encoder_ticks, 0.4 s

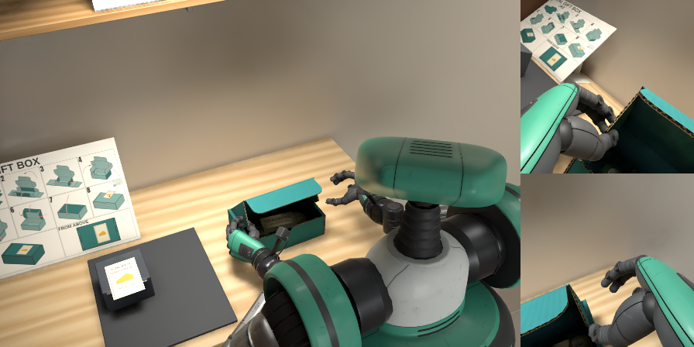R joints 41 63 -68 135 -22 -69 145, 491 -144 1010, 72 48 -51, 67 -68 29, 53, tips 15 13 125, 24 81 126, 7 81 125, -10 40 66, -22 39 59. L joints 20 37 -53 115 -49 -65 154, 531 105 963, 85 -45 -27, -52 -83 -23, 3, tips 17 -41 123, 24 -60 126, 6 -56 124, -10 -43 56, -22 -42 51. Torso joints 298. Base. Camera -410 470 1912, 72 -32 -61, -43 -90 -4
2515,2765,1274,3580,1802,1260,3696,53,15,13,125,24,81,126,7,81,125,-10,40,66,-22,39,59,2273,2465,1445,3354,1490,1312,3799,3,17,-41,123,24,-60,126,6,-56,124,-10,-43,56,-22,-42,51,298,0,0,2048

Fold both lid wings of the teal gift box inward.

2631,2834,1315,3634,2094,1290,3431,53,15,13,125,24,81,126,7,81,125,-10,40,65,-21,40,58,2274,2466,1445,3354,1493,1315,3797,0,17,-51,119,22,-50,122,7,-56,124,-10,-44,56,-22,-42,52,298,0,0,2048
